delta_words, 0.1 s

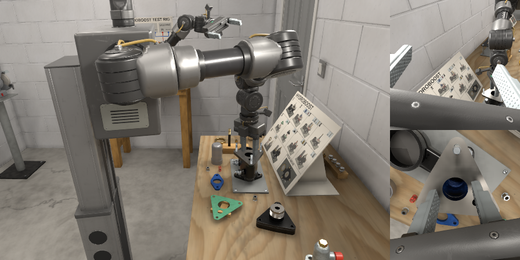R 190 502 919, 6 100 5, 66 0 -75, 44. L 143 91 1256, 54 7 -84, -79 40 -47, 110. Base. Camera 630, -1 41 91, 100 3 0

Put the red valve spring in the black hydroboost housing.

R left 8 up 28 near 4 tipaway 1 ccw 1 tipright 1 L right 0
